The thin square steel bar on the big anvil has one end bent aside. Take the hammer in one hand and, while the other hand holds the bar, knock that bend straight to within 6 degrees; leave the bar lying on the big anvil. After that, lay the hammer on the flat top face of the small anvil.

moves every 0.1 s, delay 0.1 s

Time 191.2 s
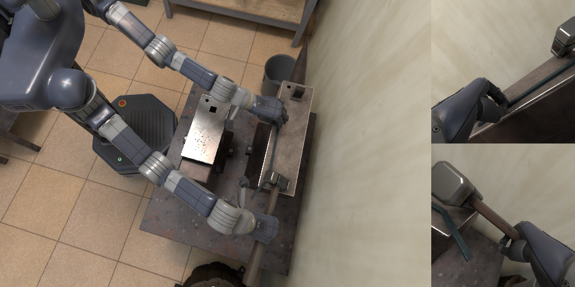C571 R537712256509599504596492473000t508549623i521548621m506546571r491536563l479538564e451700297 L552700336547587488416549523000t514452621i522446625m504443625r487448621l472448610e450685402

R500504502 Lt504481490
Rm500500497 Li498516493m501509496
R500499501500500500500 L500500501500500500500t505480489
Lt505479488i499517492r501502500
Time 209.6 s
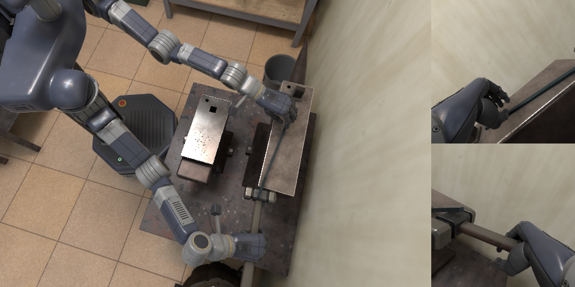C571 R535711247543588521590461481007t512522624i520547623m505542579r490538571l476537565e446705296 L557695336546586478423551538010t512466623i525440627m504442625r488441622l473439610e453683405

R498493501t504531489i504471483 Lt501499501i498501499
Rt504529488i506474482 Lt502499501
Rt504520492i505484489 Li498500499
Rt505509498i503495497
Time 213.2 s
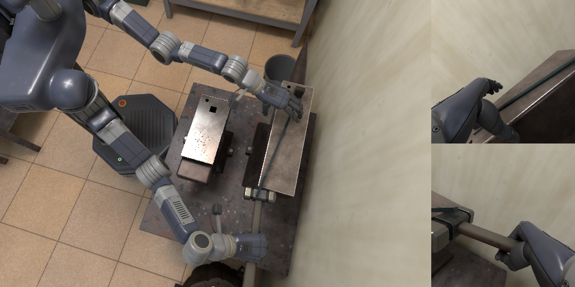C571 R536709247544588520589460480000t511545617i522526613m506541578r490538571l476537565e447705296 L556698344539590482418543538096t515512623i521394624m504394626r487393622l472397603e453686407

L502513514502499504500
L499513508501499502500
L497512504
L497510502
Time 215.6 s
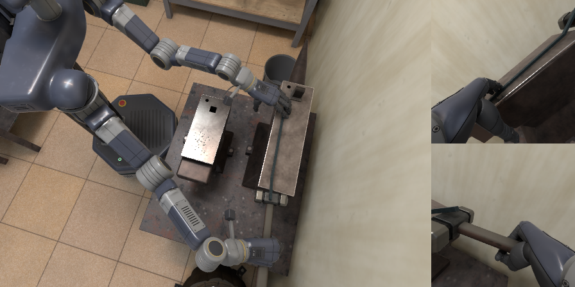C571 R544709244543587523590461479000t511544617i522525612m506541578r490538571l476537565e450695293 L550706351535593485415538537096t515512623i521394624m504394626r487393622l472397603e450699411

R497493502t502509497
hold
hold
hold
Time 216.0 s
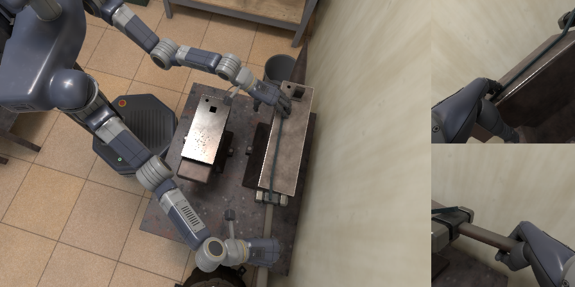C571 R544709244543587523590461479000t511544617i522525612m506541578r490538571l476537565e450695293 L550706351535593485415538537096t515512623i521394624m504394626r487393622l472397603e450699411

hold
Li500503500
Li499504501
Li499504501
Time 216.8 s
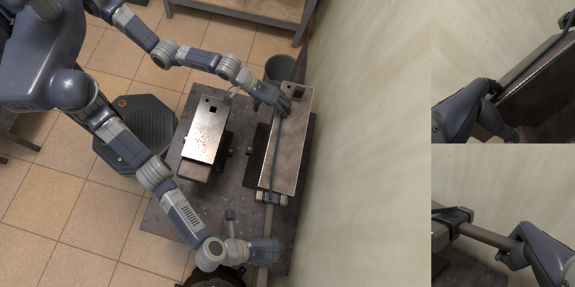C571 R544709244543587523590461479000t511544617i522525612m506541578r490538571l476537565e450695293 L550707351535593485415538537096t515512623i521398625m504394625r487393622l472397603e450699411

Li500507502
Ri503488489 Li500508502
hold
hold
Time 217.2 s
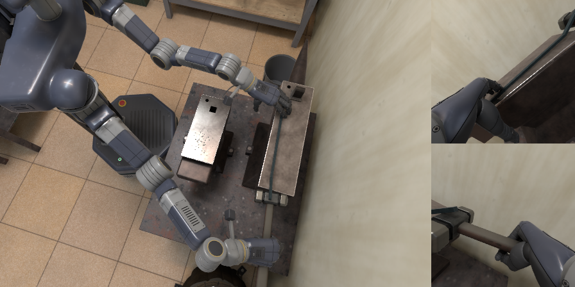C571 R544709244543587523590461479000t511544617i522525612m506541578r490538571l476537565e450695293 L550706351535593485415538537096t515512623i520401626m504394625r487393622l472397603e450699411

Rt502509497i502491493
Li500507501
hold
Ri503488490
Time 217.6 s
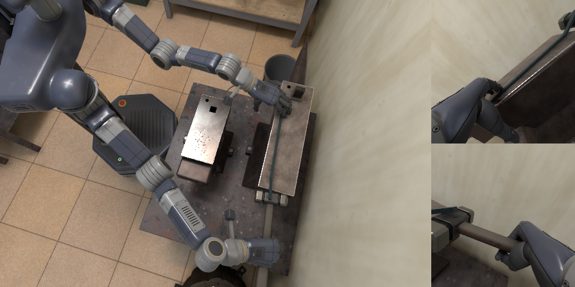C571 R544709244543587523590461479000t511545617i521526613m506541578r490538571l476537565e450695293 L550706351535593485415538537096t515512623i520402626m504394625r487393622l472397603e450699411

hold
hold
hold
hold
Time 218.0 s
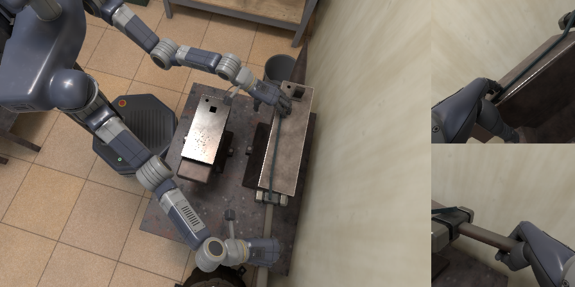C571 R544709244543587523590461479000t511545617i521526613m506541578r490538571l476537565e450695293 L550706351535593485415538537096t515512623i520402626m504394625r487393622l472397603e450699411

Li501506501
hold
hold
hold
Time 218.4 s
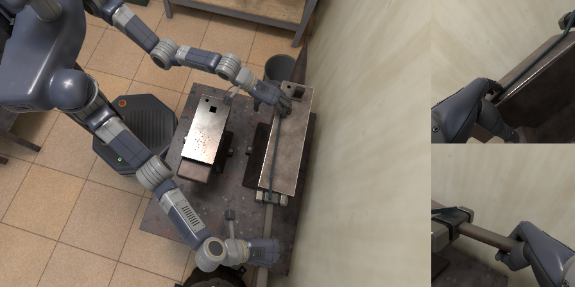C571 R544709244543587523590461479000t511545617i522526613m506541578r490538571l476537565e450695293 L550706352535593485415538537096t515512623i521402626m504394625r487393622l472397603e450699411

hold
hold
hold
hold
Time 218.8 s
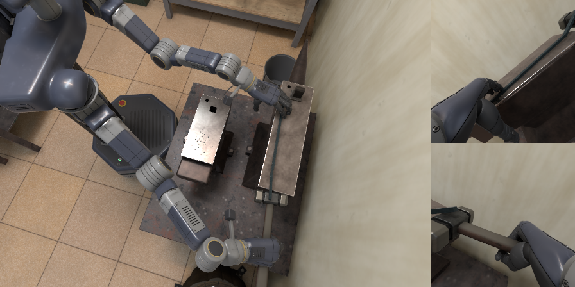C571 R544709244543587523590461479000t511545617i522526613m506541578r490538571l476537565e450695293 L550706352535593485415538537096t515512623i521403626m504394625r487393622l472397603e450699411

hold
hold
hold
hold
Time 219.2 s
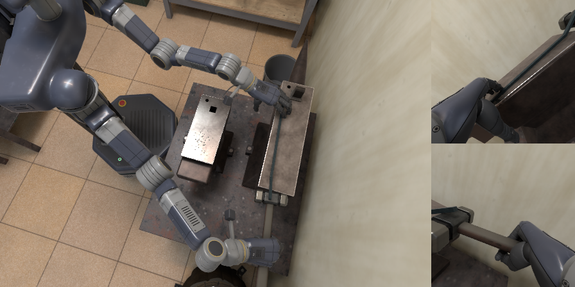C571 R544709244543587523590461479000t511545617i522525613m506541578r490538571l476537565e450695293 L550706352535593485415538537096t515512623i521403626m504394625r487393622l472397603e450699411

Li500506501
hold
hold
hold
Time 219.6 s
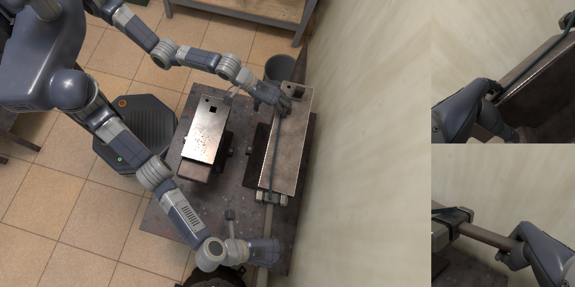C571 R544709244543587523590461479000t511545617i522525612m506541578r490538571l476537565e450695293 L550706351535593485415538537096t515512623i521403626m504394625r487393622l472397603e450699411

hold
Li499506501
hold
hold
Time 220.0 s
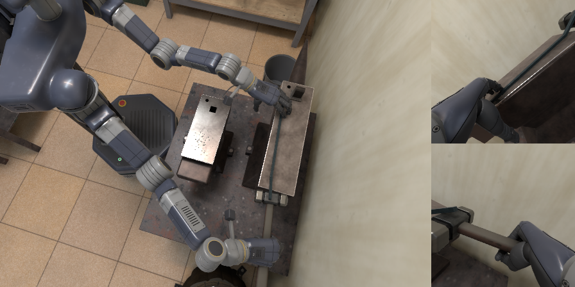C571 R544709244543587523590461479000t511545617i522525612m506541578r490538571l476537565e450695293 L550706351535593485415538537096t515512623i521403626m504394625r487393622l472397603e450699411

hold
hold
hold
hold
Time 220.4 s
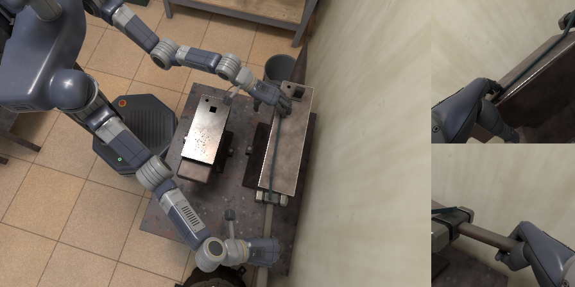C571 R544709244543587523590461479000t511545617i522525612m506541578r490538571l476537565e450695293 L550706351535593485415538537096t515512623i520403626m504394625r487393622l472397603e450699411

hold
Li501506501
L498500502
L499497501
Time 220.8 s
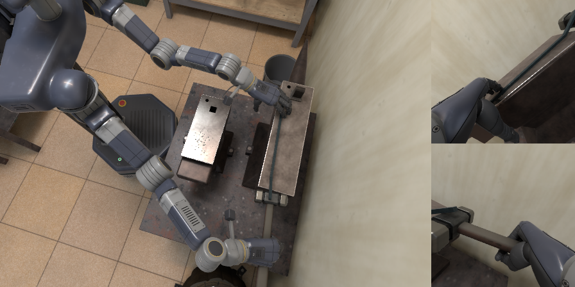C571 R544709244543587523590461479000t511545617i522525612m506541578r490538571l476537565e450695293 L550706351535593485415538537096t515512623i521403626m504394625r487393622l472397603e450699411

L499492501
L501485499i500505501
L503479496499499499500t500496501i500502501m500503500r500502500l500502501
R498495501 L503480489499498497500t500485502i500507500m500511501r500510500l500508504
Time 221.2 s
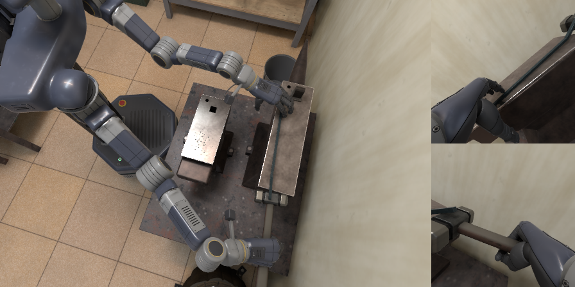C571 R544709244543587523590461479000t511545617i522525612m506541578r490538571l476537565e450695293 L551702351534593485415537537095t515512623i521408627m504394625r487394622l472397603e451696410

R499498501 L503486483499498496500t500483501i500505498m500513500r500512500l500510505
R499501500 L503490480498497495500t500487500i500503498m500512500r500512500l500511504
R499502500 L502492479498496495500t500489500i500505499m499512500r500512500l500512502
R497502500 L501493482498497496500t500487500i500511500m499512500r500512500l500512501
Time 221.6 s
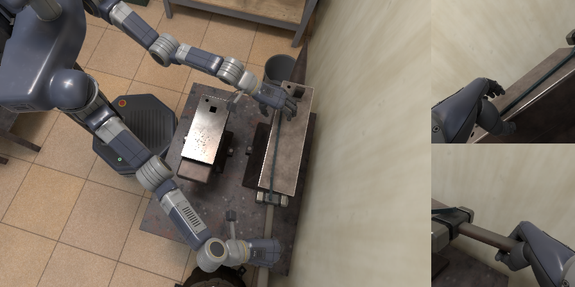C571 R545711244543587523590461479000t511545617i522525612m506541578r490538571l476537565e450694293 L554697342540590485416543532067t515494624i521414625m504409625r487408622l472411609e452688406

R496502501 L500494487498498496500t500487500i500512500m500512500r500512500l500511500
R494501498 L499497495t500490500i500512500m500512500r500512500l500511500
R493499494504502500500 L498498500t500491500i500513500m500512500r500512500l500511500
R488496488504504500500 Lt500491500i500513500m500512500r500512500l500511500
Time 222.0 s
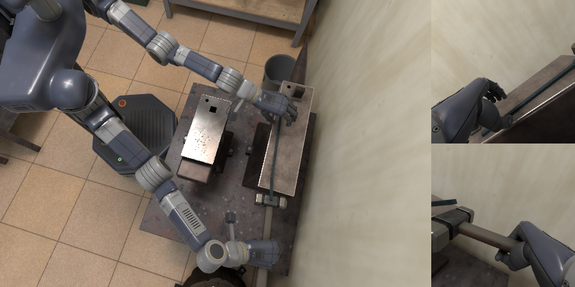C571 R544714242543587523590461478000t511545617i522525612m506541578r490538571l476537565e450694292 L555696337544588485416547529037t515480625i521429626m504425625r487424622l472427610e452682403

R484493482504505500500 Lt500490500i500506500m500512500r500512500l500510500
R483483480504506500500 Lt500490500i500506500m500511500r500511500
R485472483504505500500 Lt500494498i500506498m500501499
R490460491504503500500 Lt500499500i500502500m500501500r500502500
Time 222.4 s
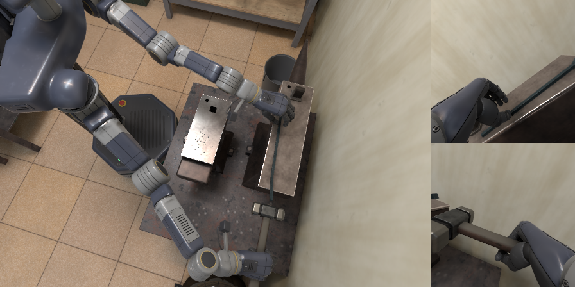C571 R539711233545587520587461471000t511545617i522525612m506541578r490538571l476537565e447694290 L555696337544588485417547529013t515468625i521440626m504440625r487439622l472438610e452682403

R494451498t501508498i503490492 Lt500496499i500503499m500502500r500501500
R496446504505500500500 Lt502484495i499508497m500507498
R495446508507500501500 Lt500498500i500499500m500502500
R492448512511500501500t501509497i503488489 Lt500495498i500502499m500501499
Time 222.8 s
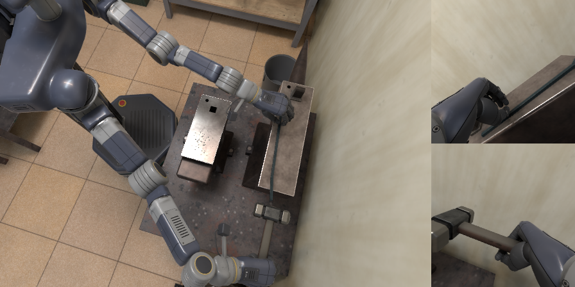C571 R538692232545587520587462469000t511544617i522526613m506541578r490538571l476537565e448685287 L555696337544588485417547529000t516458622i520447623m504443624r487441622l472439610e452682403

R491450516516500500500 Lt499507502i501496501m500499501
R489453520519499500500 Lt500500501i500500501
R488455523520499501500t502509497i502491493 Lt501493498i500503499m500502499
R488457524520499501500 Lt500503501i500498500m500499500
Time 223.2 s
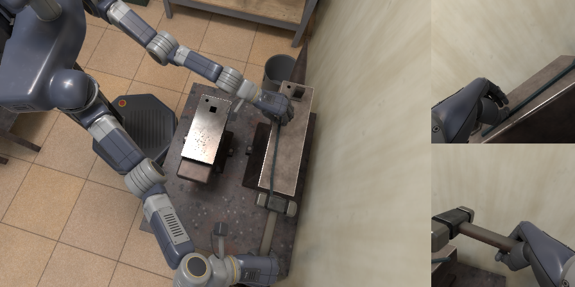C571 R535673240544582536588469464000t510545617i522524611m506541578r490538571l476537565e449675285 L555696337544588485417547529003t515461623i521444625m504442625r487441622l472439610e452682403

R489458524521499501500 Li500497501m500499501
R489462522519499501500t501508498i503488490
R490467519517499500500
R492475514513499500500
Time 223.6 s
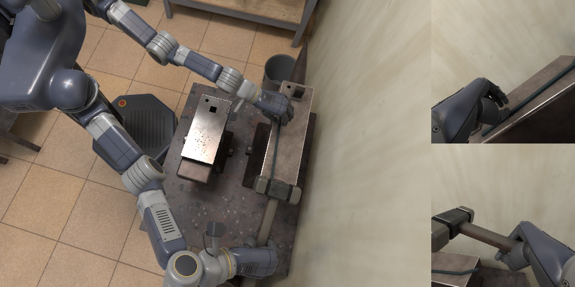C571 R531657250542572556589480458000t510545617i521526613m506541578r490538571l476537565e449668285 L555696337544588485417547529008t515464624i521442625m504441625r487441622l472439610e452682403

R494482509509499500500
R495489506506500500500
hold
hold
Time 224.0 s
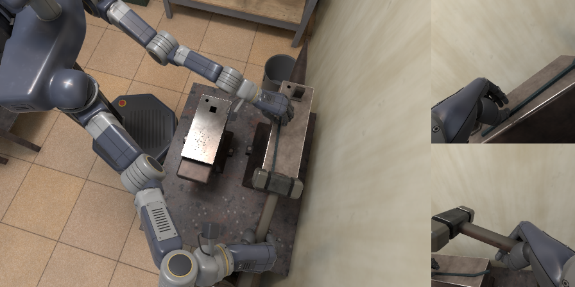C571 R530652253542566562589484457000t510544617i522526613m506541578r490538571l476537565e449666285 L555696337544588485417547529008t515465624i521442625m504441626r487441622l472439610e452682403

R497496501502500500500
hold
hold
hold
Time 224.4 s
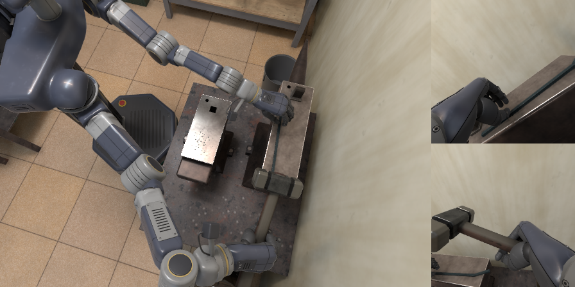C571 R530652253542567562589484457000t510544617i522526613m506541578r490538571l476537565e449666285 L555696337544588485417547529008t515465624i521442625m504441626r487441622l472439610e452682403

hold
R497495502502500500500t503509497
R496495503
hold
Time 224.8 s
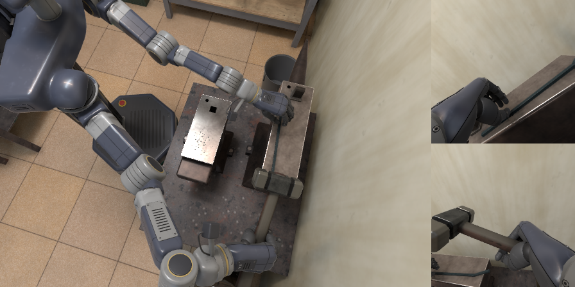C571 R529652253542567562589484457000t510545617i522526613m506541578r490538571l476537565e449666285 L555696337544588485417547529008t515465624i521442625m504441626r487441622l472439610e452682403

R496495503
hold
hold
R497495501 L497502502500499500500
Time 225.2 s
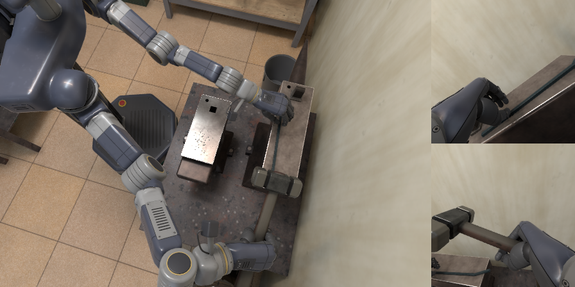C571 R529652253542567562589484457000t511545617i522525613m506541578r490538571l476537565e450666286 L555696337544588485417547529008t515465624i521442625m504441626r487441622l472439610e452682403

L497506502500498500500
L496509502500498500500
L496510502500498500500
L497510502
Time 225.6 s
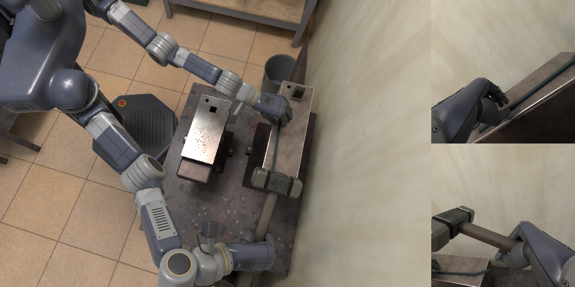C571 R529652253542567562589484457000t511545617i522525612m506541578r490538571l476537565e450666286 L554699337544589486416546527008t515465624i521442625m504441626r487441622l472439610e451683403

L497510503500499500500
L498513503
L499514502m500501500r500502500l500502500
L499513502t500501501i500503499m500502499r500507500l500507500
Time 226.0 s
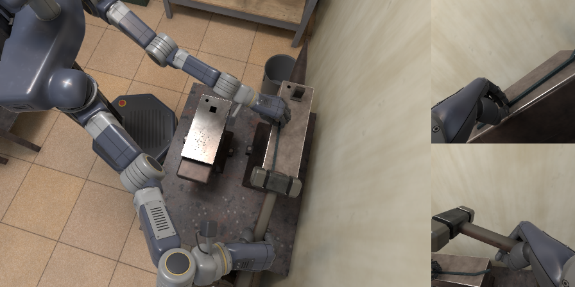C571 R529651253542567562589483458000t511545617i522525612m506541578r490538571l476537565e450666286 L554701337545588486416548526001t515458622i521442625m504441626r487441622l472439610e451685403

L499513503t500501501i500505499m500503499
hold
hold
Lt501502501r500501499
